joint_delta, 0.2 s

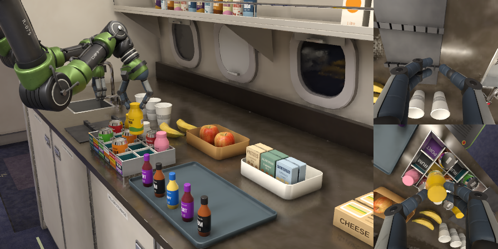R joints -26 15 99 -39 -103 -113, 533 -70 203, -2 2 -100, -59 81 3, 27, tips 0 -22 145, 12 23 146, -12 23 146. L joints 9 27 68 -38 -82 -107, 637 374 127, 0 0 -100, 16 99 0, 12, tips 0 15 145, 12 -14 147, -12 -14 146. Torso joints 836. Base. Camera -192 -1174 579, 62 72 -32, 76 -65 -1

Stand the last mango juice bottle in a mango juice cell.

R500480435509566554485t500514495i500488496m500488496 L500500501500500500501t500500500i500500500m500500500 B500500500
